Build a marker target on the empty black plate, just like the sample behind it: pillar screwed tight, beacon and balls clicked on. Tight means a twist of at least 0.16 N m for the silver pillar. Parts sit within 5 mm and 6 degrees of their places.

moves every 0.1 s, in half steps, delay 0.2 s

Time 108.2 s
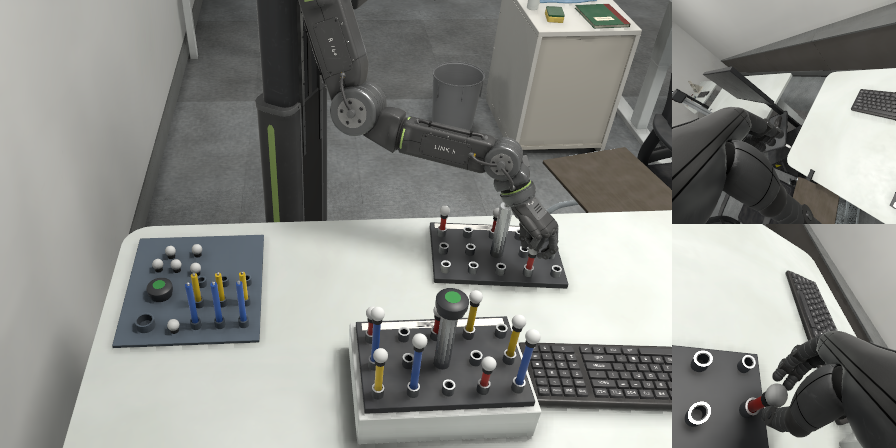C540 R599722491500600502575501434028t512519605i520560605m505560605r491535548l482534544e511667531 L616589535500600500411500545081t513510603i518411604m503410605r489410602l476412586e593556622

R498496501r500500502l500500502
hold
Rr500500502l500500501
R499496503l500500501
R499490503r500500502l500500501
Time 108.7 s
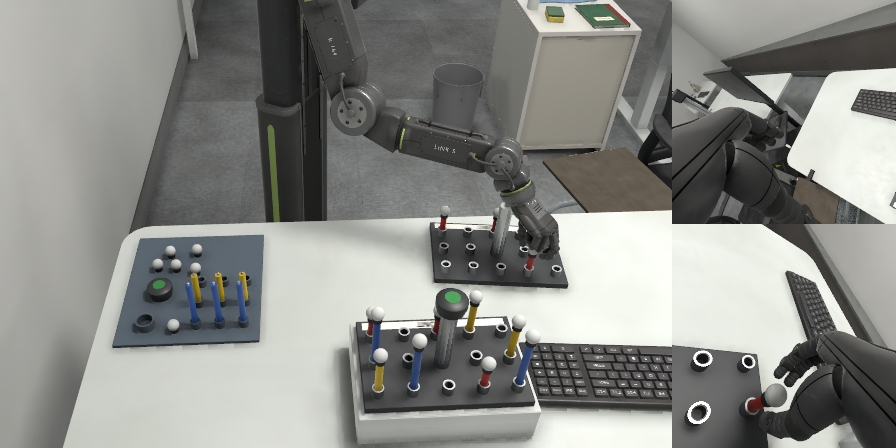C540 R599722491500600502575501434034t512516604i520562605m505563605r491534553l482533548e511667531 L616589535500600500411500545081t513510603i518411604m503410605r489410602l476412586e593556622

R499478503l500500501
R499450503l501500501
R494422500
R460414492
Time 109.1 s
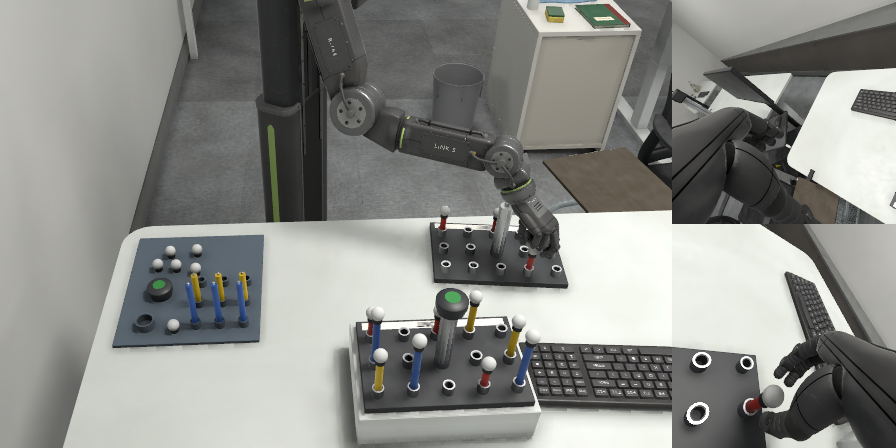C540 R599720491500600502575501434034t512516604i520562605m505563605r491534555l482533549e511667531 L616589535500600500411500545081t513510603i518411604m503410605r489410602l476412586e593556622

R422420484
R390438478
R370452473
R361464471
